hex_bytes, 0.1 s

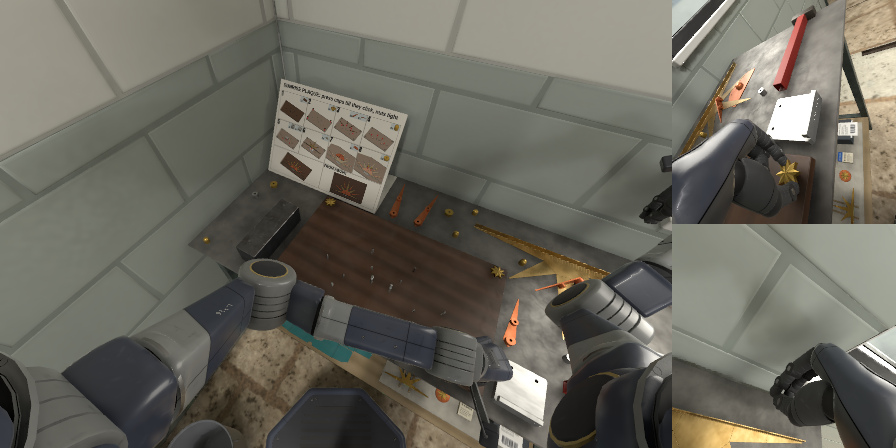R 680 468 370, 2 100 4, 65 -4 76, 0, tips 16 45 123, 24 51 125, 6 49 124, -10 43 56, -22 42 51. L 284 648 93, 1 100 0, -99 1 -14, 10, tips 15 -30 124, 15 -64 125, 6 -45 63, -10 -43 56, -22 -42 51. Base. Head 0 53. Camera 681, 0 80 60, 100 0 0

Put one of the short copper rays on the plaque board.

800800800800800800FF3800800800800800800800800800800800800800800800803807801800800800FFF7FC80E7FA800800800800800800800800800800800800800800800800800
